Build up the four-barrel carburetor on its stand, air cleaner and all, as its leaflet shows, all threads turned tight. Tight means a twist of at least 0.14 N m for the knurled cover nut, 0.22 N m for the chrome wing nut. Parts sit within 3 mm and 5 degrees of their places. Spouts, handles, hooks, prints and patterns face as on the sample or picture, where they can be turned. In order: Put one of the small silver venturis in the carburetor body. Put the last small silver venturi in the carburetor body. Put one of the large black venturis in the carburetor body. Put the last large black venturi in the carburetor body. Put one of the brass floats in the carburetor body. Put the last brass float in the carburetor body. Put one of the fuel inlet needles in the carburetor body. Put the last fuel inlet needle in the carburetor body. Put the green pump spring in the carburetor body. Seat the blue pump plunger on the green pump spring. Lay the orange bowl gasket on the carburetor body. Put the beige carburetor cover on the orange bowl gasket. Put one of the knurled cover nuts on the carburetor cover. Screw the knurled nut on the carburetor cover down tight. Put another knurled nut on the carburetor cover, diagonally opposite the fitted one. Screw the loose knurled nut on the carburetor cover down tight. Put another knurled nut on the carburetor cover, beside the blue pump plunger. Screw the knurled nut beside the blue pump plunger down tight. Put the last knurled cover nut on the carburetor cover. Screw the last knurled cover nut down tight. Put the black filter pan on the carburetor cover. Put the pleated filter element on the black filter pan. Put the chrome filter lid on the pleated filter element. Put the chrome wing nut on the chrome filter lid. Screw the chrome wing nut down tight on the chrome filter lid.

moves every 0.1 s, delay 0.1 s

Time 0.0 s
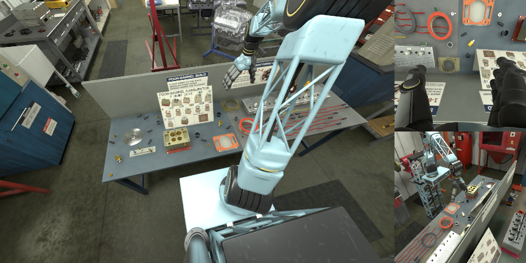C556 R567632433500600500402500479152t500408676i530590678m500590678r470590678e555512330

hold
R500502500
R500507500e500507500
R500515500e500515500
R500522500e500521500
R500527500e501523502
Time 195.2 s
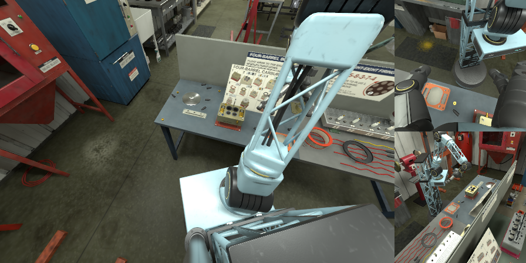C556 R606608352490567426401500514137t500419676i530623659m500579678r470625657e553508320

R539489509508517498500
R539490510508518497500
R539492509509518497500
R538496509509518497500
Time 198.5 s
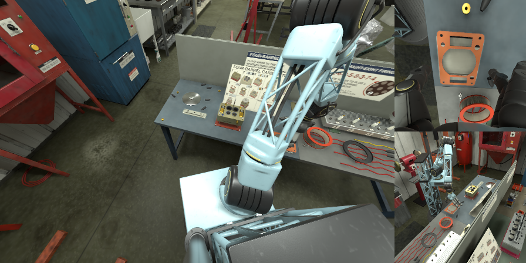C556 R639676362500600501528499596137t500419676i530623659m500579678r470625657e566520340

R502520499
R502526499
R502527498
R501523499500501500500
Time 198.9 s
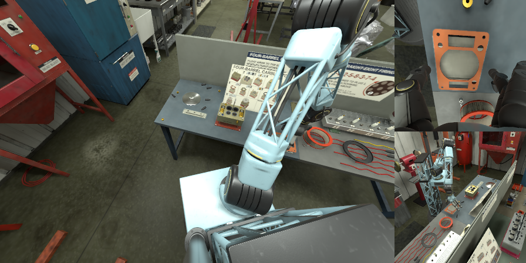C556 R640685361500600501529499596137t500419676i530622659m500579678r470625657e570524344

R500516500
R500510500
hold
R499501500
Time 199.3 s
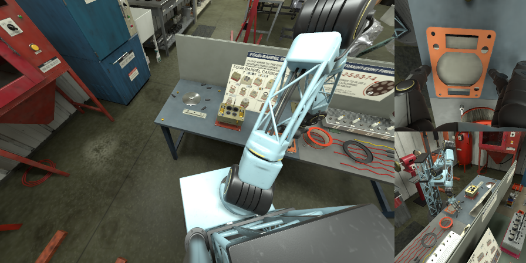C556 R640691361500600501530499595137t500419676i530622659m500579678r470625657e575528347

hold
Rt500503500i500502498m500497500
Rt500505500m500496500
Rm500496500
Rm500496500
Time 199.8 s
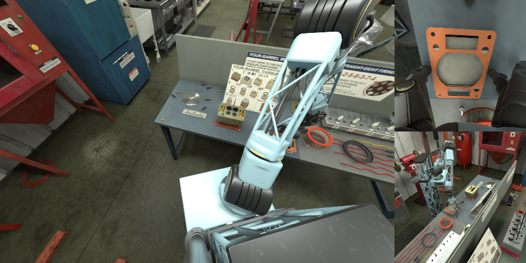C556 R640691361500600501530499595132t500421676i530622660m500577678r470625657e575527347

Rt500500501i500502498r500499501
Rt500500501i500499500m500497501r500495505
Rt500503501i500498502m500496501r500493506
Rt500503500i500498502m500496501r500493506
hold
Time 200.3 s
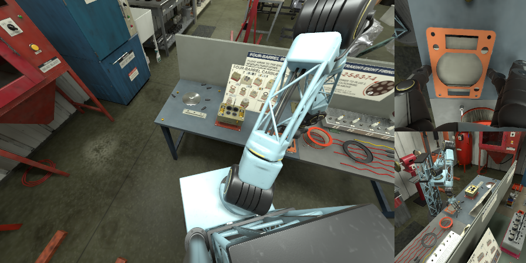C556 R640691361500600501530499595126t500422677i530617663m500572679r470619662e575527347

Rt500503500r500495504
Ri500499500m500496500
Ri500499501
Rt500503500i500499501
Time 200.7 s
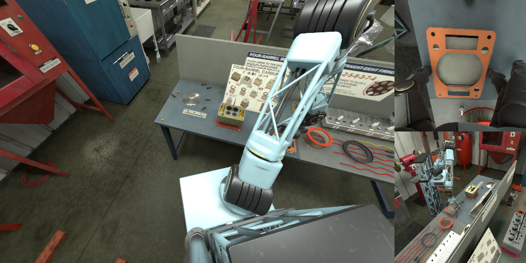C556 R640691361500600501530499595126t500423676i530617664m500572679r470614666e575527347

R500497500i500496503
R500490500t500504500i500499501m500496500
R500479500e487490492
R499468500i500501499r500500499e480485487
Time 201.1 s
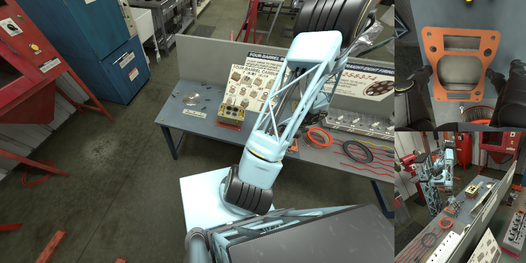C556 R640689361500600501530499595120t500425676i530615665m500569678r470614666e574527346

R496457502t500502500i500502498r500501499e473480481
R492450505i500503497e468477476
R485448509500500500500i500502498r500503498e465476473
R477451513r500503497
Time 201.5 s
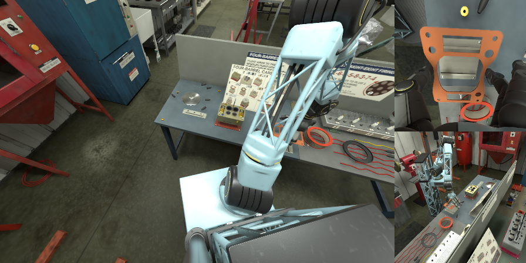C556 R638671363501600502530498595118t500427676i530617663m500568678r470615665e564519339

R469456518t500501500i500501499r500504497
R463462522i500502498r500504497
R459468524i500503498
R456474525r500502498
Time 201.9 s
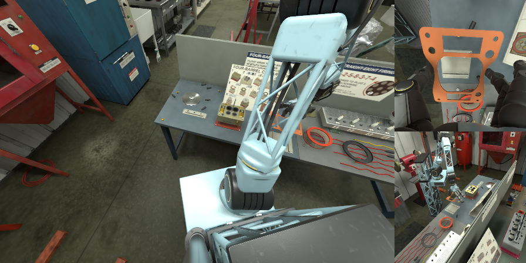C556 R625654370501600502530498595117t500428676i530618662m500568678r470619662e550510326

R454478526i500502499
R452480527
R453481527i500501499r500502499
R453480527i500501499
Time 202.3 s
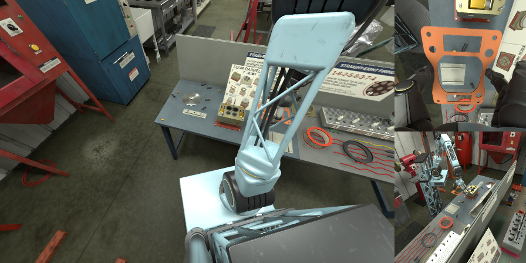C556 R604643382501600501530498595117t500428676i530622660m500568678r470621660e539505314

R453480527e485496487
R453480527r500500499
R453482527i500503497
R453483527r500501499
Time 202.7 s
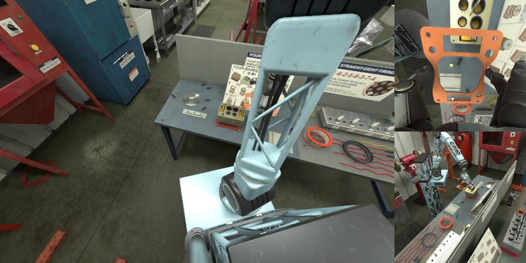C556 R587636392501600501530498595117t500428676i530620661m500568678r470621660e535504310

R452489527
R452498527
R457515525
R466532520
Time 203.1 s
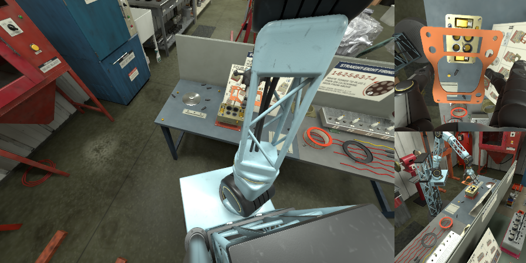C556 R566635405501600501530499595117t500428676i530619662m500568678r470620661e527505313

R478545513
R489550506
R496547502e489515531
R500539500e492513525
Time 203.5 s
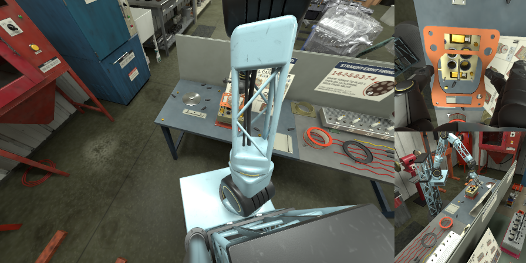C556 R560651408501600501530499595117t500428676i530619662m500568678r470620661e522510323

R501528499
R501518499
R501510499
hold
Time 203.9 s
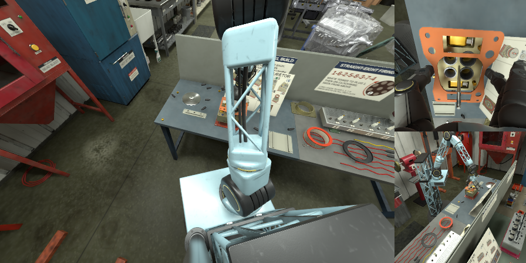C556 R559662408501600501530499595117t500428676i530619662m500568678r470620661e520514331

hold
hold
hold
R499501500500501499500
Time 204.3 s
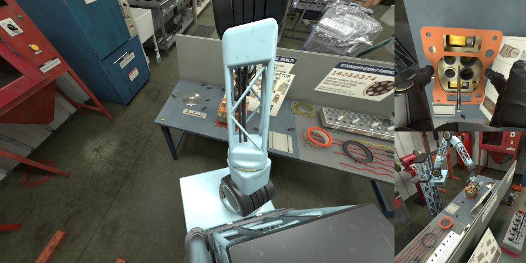C556 R560662408500600502530498595117t500428676i530619662m500568678r470620661e520514332

R498503499499501498500
R498505499499500498500
R499506499499500498500
R500506499
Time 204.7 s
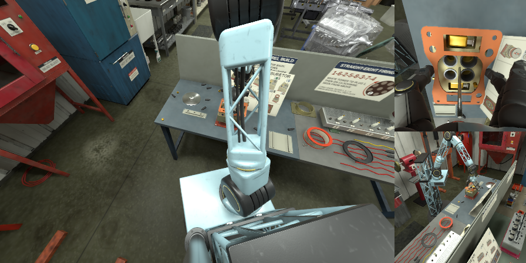C556 R559664408503600501531499595117t500428676i530619662m500568678r470620661e519515332

R499506500
R500506500
hold
R500502500
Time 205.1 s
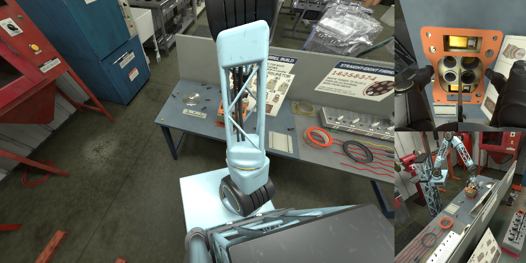C556 R559666408503600500531499595117t500428676i530619662m500568678r470620661e517516334

hold
hold
R500500500i500503497r500503497
Rt500499500m500501500r500504497
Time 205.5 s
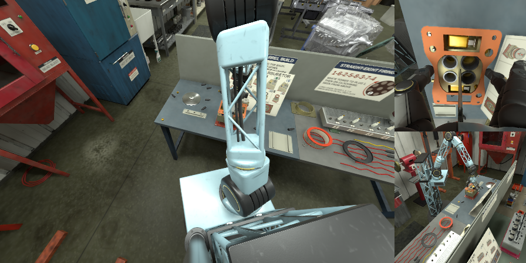C556 R559666408503600500531499595117t500427676i530619662m500568678r470620661e517516335

Rt500496500m500505500r500505496
Rt500494500i500507494m500509500
Rt500494500m500508500r500502498
Rt500495500m500506500
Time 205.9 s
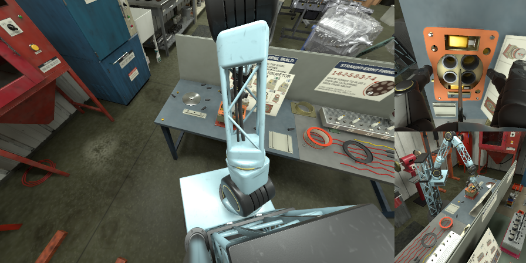C556 R559666408503600500531499595128t500423676i530619662m500574678r470624658e517516335

Rm500502500r500502498
Rt500499500
hold
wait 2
R500493500
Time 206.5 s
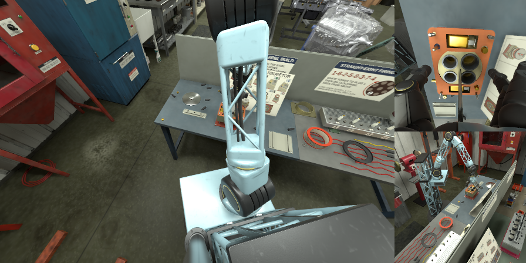C556 R559666408503600500531499595134t500420676i530624658m500578678r470623659e517516335

R502485500500499500500
R512477501500495500500
R524475501500491500500t500502500m500499500r500502498
R539478502500487500500t500501500m500500499
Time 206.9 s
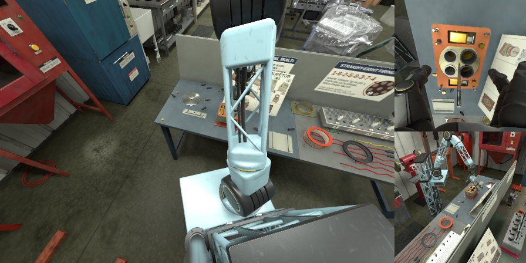C556 R562660408503600500527499596134t500420676i530624657m500578678r470623659e519514331

R550482503500483500500t500504501i500498501m500496501r500500499
R556487504499481500500t500501500i500500499m500499500r500502498
R557491504499481500500m500499500e526503511
R557493503500482500500t500502500i500502498m500496500r500502498e526505513
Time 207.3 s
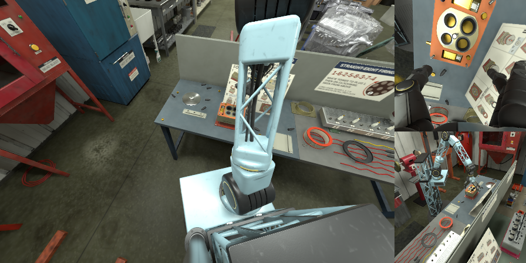C556 R585653409503600501499500600130t500422676i530619662m500575679r470620661e532513332

R557494503500482500500t500500499i500505495m500500499r500504496e527506513
R557495503500481500500t500501500i500505495m500498500e529507514
R557495504500481500500i500503497m500501500r500503497e530508514
R556494504500481500500e531508513
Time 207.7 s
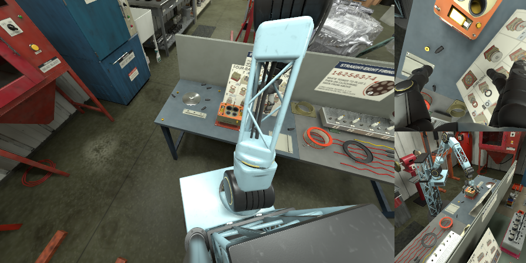C556 R605651410502600501476500597127t500423676i530619662m500574678r470619662e541515336

R557494503500482500500i500503497e532509513
R557495503500482500500i500503497r500507494e533511512
R557495503500482500500r500507494e534512512
R557495503500481500500e534513511
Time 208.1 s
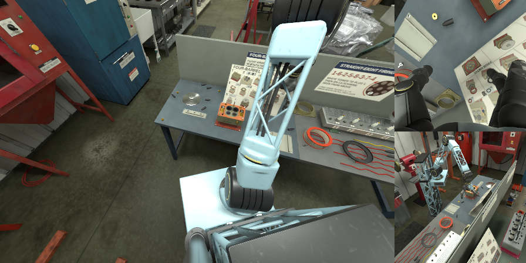C556 R628648411501600501451500587128t500423676i530616664m500574678r470620661e554519342

R557494503501481500500i500506495e535514510
R557494503501481500500i500506495
R557494504500482500500
R557494504500482500500i500505496
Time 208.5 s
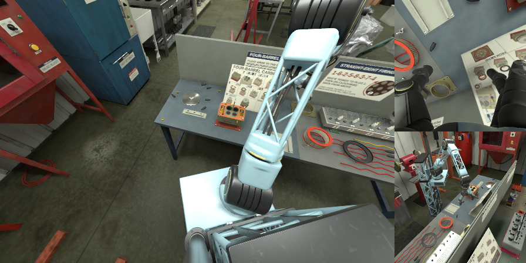C556 R655645413500600501427500569128t500423676i530618663m500574678r470625657e573527347

R557495504500481500500i500505496
R557495503500481499500i500505496
R557496504500482499500i500504496
R556500506501482499500i500503497e540529508
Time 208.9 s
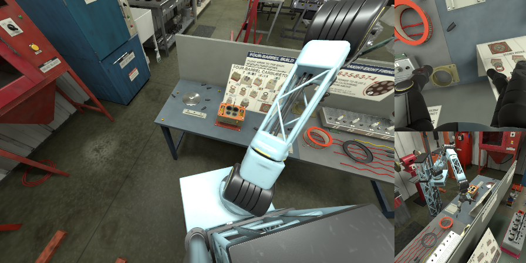C556 R675643414500600500413500550128t500423676i530622659m500574678r470625657e585534349

R556505509501482500500e542536510
R552515514500486500500
R547524518500492499500
R538534522501497499500
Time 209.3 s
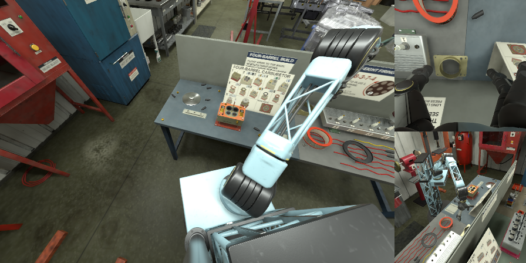C556 R699649419499600499404499528128t500423676i530624657m500574678r470625657e607554355

R529539525
R520543526
R513544526
R507537522
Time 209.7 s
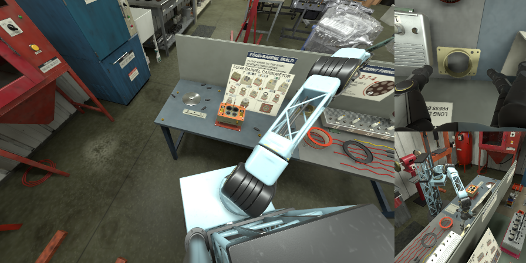C556 R709665429499600499404499527128t500423676i530624657m500574678r470625657e619576360

R504529518
R503519512
R501512507
R500505503
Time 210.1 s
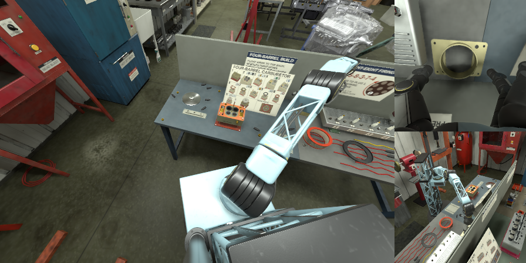C556 R710674434500600500404500528128t500423676i530624657m500574678r470625657e621585362

hold
hold
hold
hold
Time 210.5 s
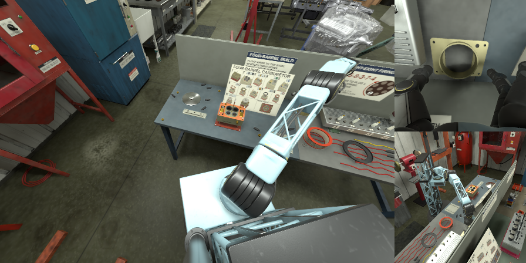C556 R710675434500600500404500528128t500423676i530624657m500574678r470625657e622586363

R501504500
R502511499
R503520499
R502525499500501500500
R501526499
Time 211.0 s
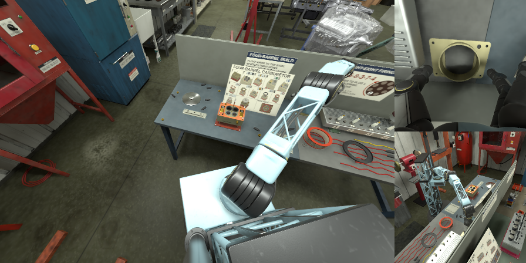C556 R711679434500600500404500528128t500423676i530624657m500574678r470625657e622588363

R500524499
R500516500
R500509501
R500504500
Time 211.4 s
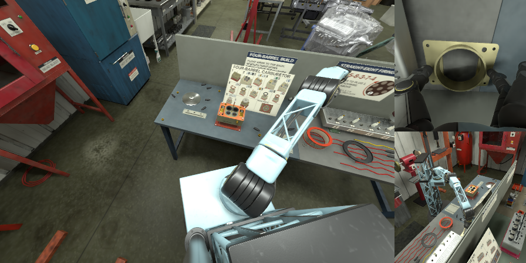C556 R712688434500600500404500529128t500423676i530624657m500574678r470625657e624593364

hold
hold
Rt500502500m500499500
Rt500505500m500496500
hold
